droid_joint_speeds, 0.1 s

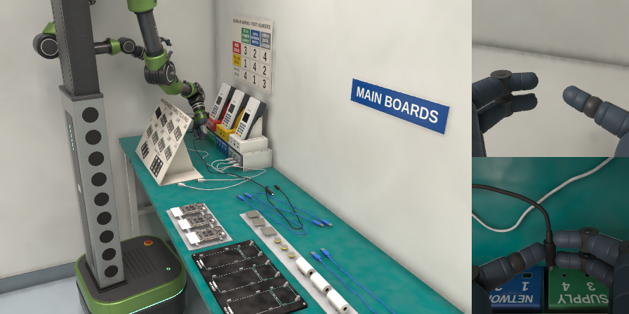R joints -39 12 59 -29 -98 -46, 410 -24 853, 0 1 -100, 4 100 1, 6, tips 0 -12 129, 12 11 130, -12 11 130. L joints 1 -50 143 -1 -32 1, 393 231 1264, 98 3 19, 19 0 -98, 23, tips 0 20 130, 12 -20 130, -12 -19 130. Torso joints 843. Base. Camera -487 -1773 1557, 49 78 -38, 85 -53 0

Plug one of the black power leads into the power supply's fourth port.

[-0.01, 0.00, 0.02, 0.00, -0.02, 0.00, 1.00, 0.000, 0.000, 0.000, 0.000, 0.000, 0.000, 0.000, 0.000, 0.000, -0.01, 0.00, 0.00, -0.02, 0.00, 0.02, 0.82, 0.000, 0.000, 0.000, 0.000, 0.000, 0.000, 0.000, 0.000, 0.000, 0.000, 0.000, 0.000, 0.00]
